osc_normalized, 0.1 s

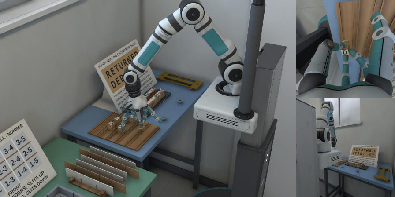R 422 242 98, -19 -2 -98, 49 -87 -8, 21, tips 0 -18 146, 89 -29 145, 10 14 146, -12 16 147, -95 -31 143. Base. Camera -392 1678 1220, 41 -76 -51, -88 -47 -1

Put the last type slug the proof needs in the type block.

[0.042, -0.070, -0.001, 0.001, 0.000, 0.111, 0.92, 0.000, 0.000, 0.000, 0.000, 0.000, 0.000, 0.000, 0.000, 0.000, 0.000, 0.000, 0.000, 0.000, 0.000, 0.000, 0.000, 0.000, 0.000]
